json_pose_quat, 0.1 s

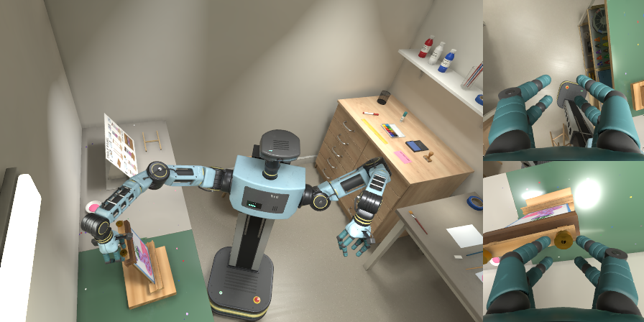R 463 -532 411, -11 15 -98, 95 30 -5, 36, tips 18 -26 131, 19 26 131, -19 25 131, -19 -25 131. L 340 336 552, 31 0 -95, 26 -96 9, 36, tips 19 26 131, 19 -26 131, -19 -26 131, -19 26 131. Base. Camera 1033 -101 1589, -71 -2 -70, -15 98 12
{"right": {"position": [0.463, -0.532, 0.411], "rotation": [0.088, -0.589, -0.803, -0.030], "gripper": 0.036, "thumb": [0.018, -0.026, 0.131], "index": [0.019, 0.026, 0.131], "middle": [-0.019, 0.025, 0.131], "ring": [-0.019, -0.025, 0.131]}, "left": {"position": [0.340, 0.336, 0.552], "rotation": [0.023, 0.979, 0.134, 0.154], "gripper": 0.036, "thumb": [0.019, 0.026, 0.131], "index": [0.019, -0.026, 0.131], "middle": [-0.019, -0.026, 0.131], "ring": [-0.019, 0.026, 0.131]}, "base": [0.000, 0.000, 0.000]}

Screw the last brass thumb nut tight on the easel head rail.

{"right": {"position": [0.472, -0.526, 0.411], "rotation": [0.058, -0.320, -0.943, -0.073], "gripper": 0.035}, "left": {"index": [0.019, -0.027, 0.131], "middle": [-0.019, -0.026, 0.132]}}
